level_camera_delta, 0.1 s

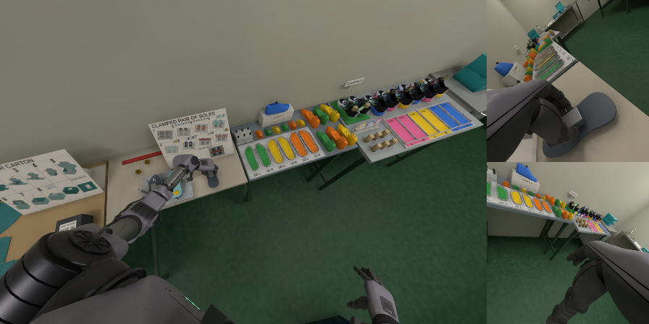R 388 698 -144, 0 100 0, 53 0 85, 96, tips 15 -12 123, 26 105 124, 5 106 125, -16 106 122, -40 102 103. L -198 917 372, 0 100 1, -95 0 -30, 24, tips 15 -27 124, 22 -66 125, 5 -65 125, -11 -40 62, -27 -38 56. Base. Head 32 64. Camera 949, 0 90 44, 100 0 0

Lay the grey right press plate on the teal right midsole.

R500500500t500500500 L496470500500500500485t501487497i499507498m500506498r500500498l500500498 B500500500
